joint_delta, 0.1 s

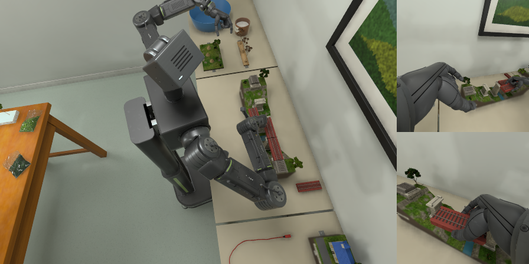R joints 48 44 -81 133 12 -71 112, 415 -27 199, 9 54 -84, 98 -17 0, 25, tips 13 13 105, 13 62 105, 5 38 53, -8 34 48, -18 34 43. L joints 83 102 -74 106 138 -62 3, 401 372 433, -12 -70 -71, -98 17 0, 37, tips 12 -6 105, 12 -73 106, 6 -36 62, -9 -33 55, -18 -33 50. Torso joints 882. Base. Camera 44 -435 1115, 6 44 -90, 94 -33 -10

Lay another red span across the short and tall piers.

R551406524400549476486484t502519497i502482495m500500500r500501499l500501500 L500501499500501501498501t500500500i500500500m500500500r500500500l500500500 B500500500
